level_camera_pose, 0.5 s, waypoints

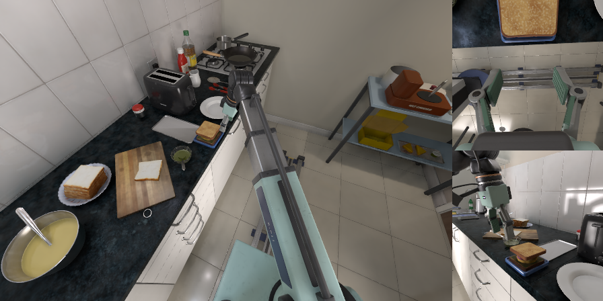R 1 530 577, -22 97 10, 42 0 91, 70. Base. Camera 669, 0 78 62, 100 0 0
R500633394478597510542500591070 B500500500

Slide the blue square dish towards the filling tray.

done
